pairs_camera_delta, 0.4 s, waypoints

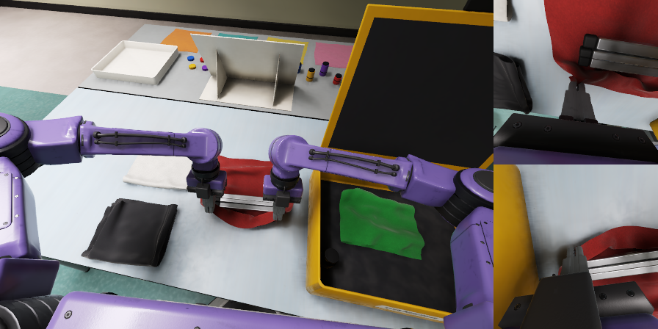R 87 139 617, -3 79 61, -100 -8 5, 2. L -106 122 631, -3 80 61, 99 11 -9, 2. Base. Head 6 54. Camera 643, 0 -58 -81

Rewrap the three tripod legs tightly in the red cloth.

R: position x=+3 y=-21 z=+16 rotation rx=-8.8 ry=-0.2 rz=+1.1 grip=-1 | L: position x=+3 y=-20 z=+15 rotation rx=-8.8 ry=-1.7 rz=+0.2 grip=-1 | base forward=+0 left=+0 turn_left=+0.0
